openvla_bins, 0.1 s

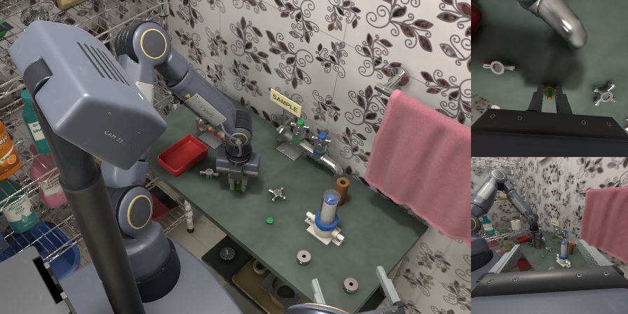R 203 222 910, -17 -69 70, 98 -17 7, 110. L 8 78 1399, 0 67 75, 98 14 -12, 21. Base. Camera 1123, 0 -66 -75

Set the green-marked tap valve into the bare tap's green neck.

128 128 128 128 128 128 255 128 123 123 128 127 127 42 128 128 128
